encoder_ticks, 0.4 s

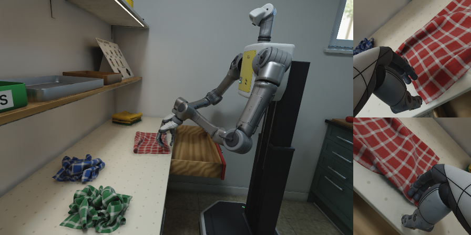R joints 17 42 -48 106 19 -63 45, 547 -236 824, -13 -3 -99, 97 20 -13, 40, tips 14 23 134, 25 79 135, 6 79 136, -12 79 131. L joints 16 15 -48 105 -5 -85 56, 540 72 862, -7 1 -100, -100 -3 7, 34, tips 14 -25 134, 25 -75 135, 7 -76 135, -11 -76 131. Torso joints 865. Base. Camera 472 1138 1313, 2 -97 -26, -100 -4 7
2236,2525,1503,3260,2268,1333,2561,40,14,23,134,25,79,135,6,79,136,-12,79,131,2236,2224,1506,3242,1993,1084,2682,34,14,-25,134,25,-75,135,7,-76,135,-11,-76,131,865,0,0,2048

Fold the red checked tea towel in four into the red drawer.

2217,2537,1515,3300,2246,1331,2572,40,14,22,134,25,79,135,6,78,136,-12,79,131,2237,2254,1504,3281,2011,1109,2643,34,14,-25,134,25,-76,135,7,-76,135,-11,-76,132,865,0,0,2048
